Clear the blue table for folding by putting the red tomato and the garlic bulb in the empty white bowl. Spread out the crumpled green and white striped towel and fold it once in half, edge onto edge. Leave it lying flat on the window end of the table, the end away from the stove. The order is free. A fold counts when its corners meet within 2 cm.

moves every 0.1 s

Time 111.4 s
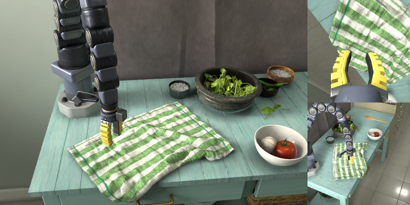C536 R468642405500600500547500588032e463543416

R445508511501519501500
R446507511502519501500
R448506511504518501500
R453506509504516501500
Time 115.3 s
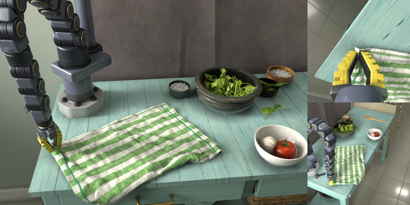C536 R422662416501600509576493564000e420563404

R470499504
R471499504499500499500
R472499505498500500500
R475499504498500500500
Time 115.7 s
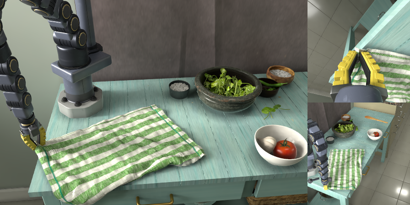C536 R408661418503600508576493565000e406562407

R480499503498500500500
R489500502
R497500501
hold
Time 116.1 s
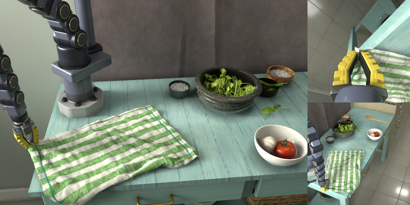C536 R404661418503600506576494565000e400562410

hold
hold
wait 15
R506489498501500500500
R514477497502501500500
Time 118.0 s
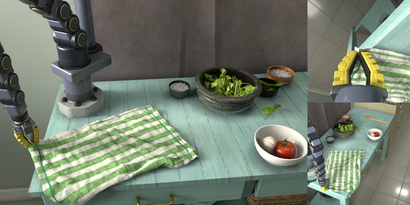C536 R405661418503600507576493565000e402560410

R523469498503501500500
R531465500505501500500
R537467505507501500500
R540471509509502501500
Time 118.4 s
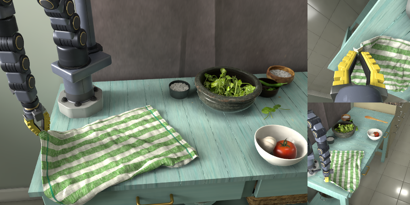C536 R418645418502599514577489563000e416546414

R543475512509502503500e551479508
R545478515509502504500e556483510
R545482518508502506500
R545486519506502508500
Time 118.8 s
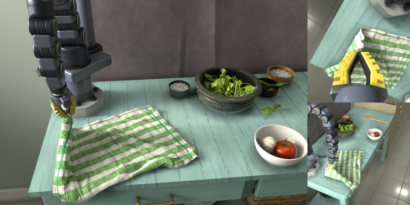C536 R438635424496596526580487559000e441537419

R545490521504501509500
R545494522501501509500
R545497525497501508500
R544500526494501508500
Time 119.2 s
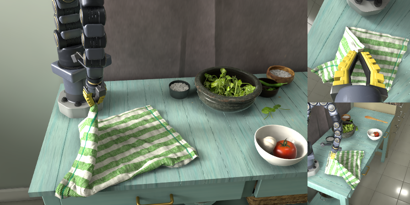C536 R458632434483595527582498557000e466536431

R542504527491501508500
R540508527488501508500
R537512528485501509500
R535515528484500511500
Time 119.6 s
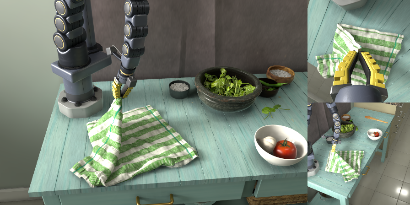C536 R475635447470595510582520554000e489540457

R533518529484500510500
R530519529484500508500
R529520527485500506500
R525521526487500506500
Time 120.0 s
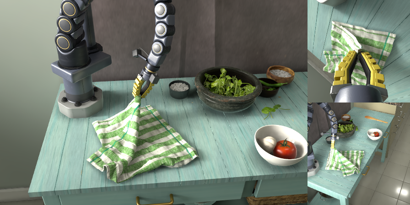C536 R489644460458590487577543547000e502555488

R519520521492500504500
R513519516496500502500
R509519513498500503500
R508520512499500503500e510518501
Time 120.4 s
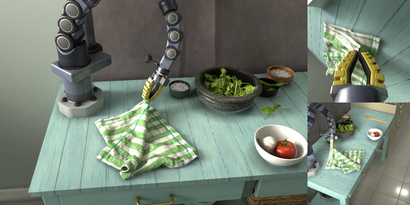C536 R496652468453586480574551544000e505566497

R507519511499500503500e510516499
R507516509499500502500e509513498
R503510505
hold
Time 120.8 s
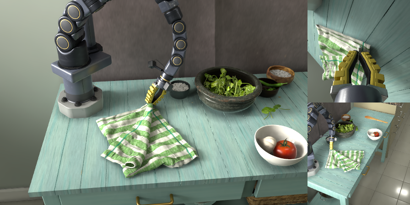C536 R498659472450584479572554543000e508572496

hold
hold
hold
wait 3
R505504502504501500500
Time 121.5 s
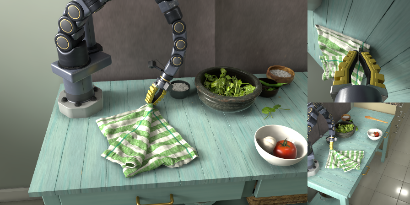C536 R498660472450584479572554543000e508572496

R509508504508502499510
R507506503506501499500
R504502502502500500521
R503500502
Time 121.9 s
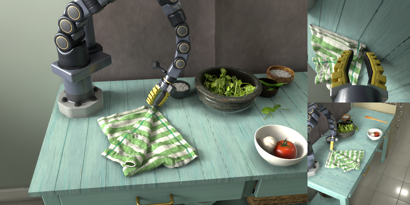C536 R501661474450586486573550546024e511573492

R503498501
R506495502
R510490504
R509482503
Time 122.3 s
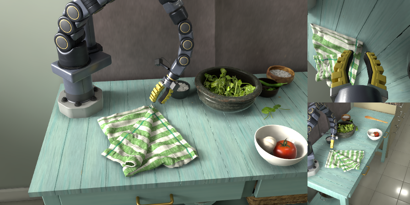C536 R504658475450586486573550546024e511571492

R507474499500501498500
R500472488499506492500
R491475475499513485503
R486479462499518479500
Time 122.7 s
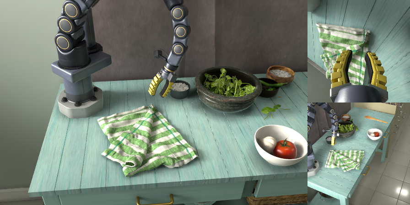C536 R503647467463593491586537534029e507559490

R482482455500521476500e478462451
R478487454502523476500e472467434
R476491455503523478500e465473420
R471495455502524485500e463484424
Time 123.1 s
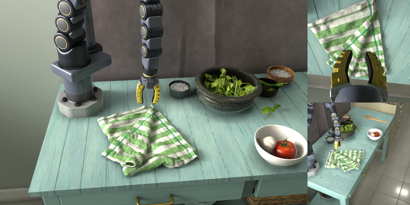C536 R493641446495600501600505501029e495544462

R467499453501525495500
R465503454500525500500
R463506456499524500500
R462507458499523499500
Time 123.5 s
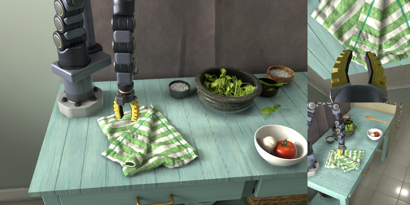C536 R477643426498600502593503464029e481544437

R463507461498522499500
R471506468497517499500
R481504478498511499500
R490502488499506499500
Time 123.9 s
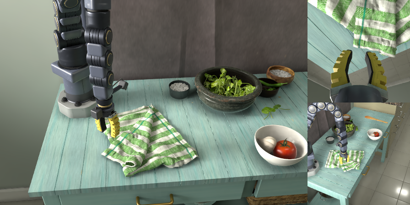C536 R466645415500600500584500445029e468546422

hold
R500500500500501500500
hold
hold
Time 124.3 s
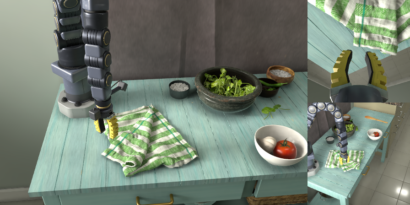C536 R465645414500600500582500443029e467546421

R499508500500499500500
R497519501
R495528501500498501500
R494533501501497501500
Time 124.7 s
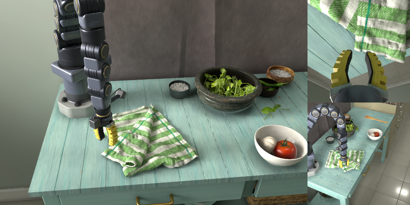C536 R464653414500600500583501444029e464553414

R495530501
R496523501500498500500
R499517501
R500514500500500500471
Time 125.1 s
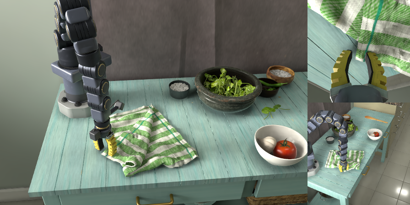C536 R462664415499600501585501447029e459565407

R500508500
hold
R500503502501499500500
hold
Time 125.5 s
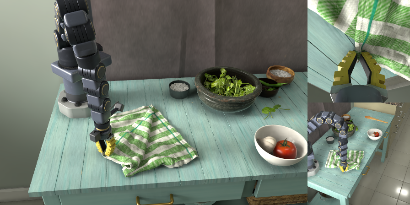C536 R462665414499600501585501447000e459566406

R500503501501499500500
hold
R500503501501499500500
hold
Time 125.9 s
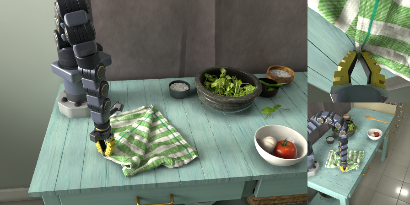C536 R462665414499600501586501448000e459566406

R500502501500499500500
hold
R500502501501499501500
hold
